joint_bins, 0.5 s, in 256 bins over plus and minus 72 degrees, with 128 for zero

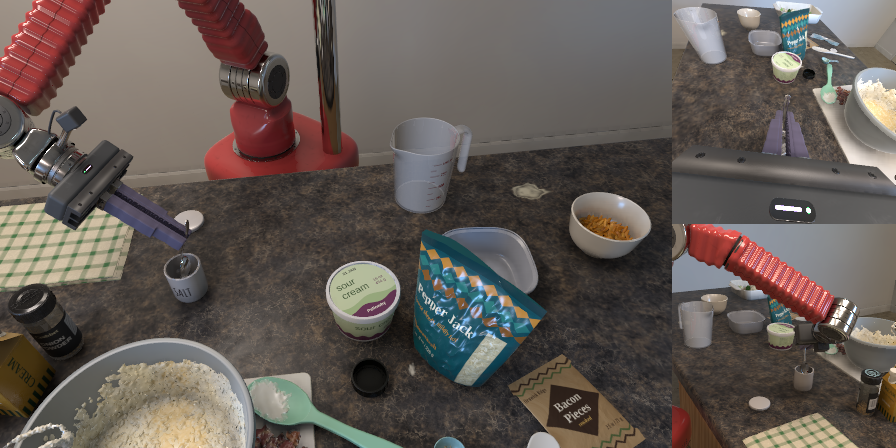R joints -12 22 98 51 82 -122, 467 312 1045, -34 72 -61, 90 43 0, 7. Camera 686 828 1547, -53 -48 -70, -64 77 -5

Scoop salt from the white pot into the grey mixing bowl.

123 127 131 121 118 131 0
